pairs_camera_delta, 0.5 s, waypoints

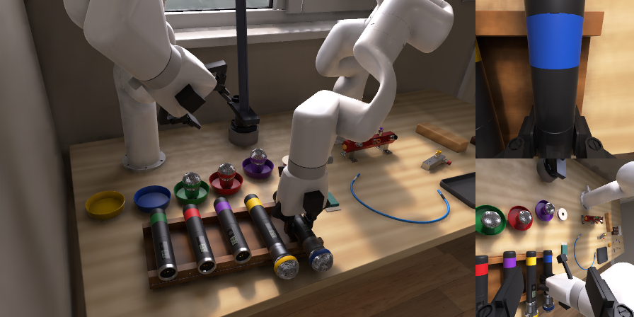R -58 -100 711, 42 29 86, 76 -64 -15, 72. L 135 146 812, -1 84 55, 96 -15 25, 35. Camera 585, 4 -85 -52

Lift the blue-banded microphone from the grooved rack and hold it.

R: position x=+1 y=+0 z=+1 rotation rx=+0.5 ry=+0.0 rz=+0.1 | L: position x=-5 y=-49 z=-22 rotation rx=-1.1 ry=+0.7 rz=+0.6 grip=-35
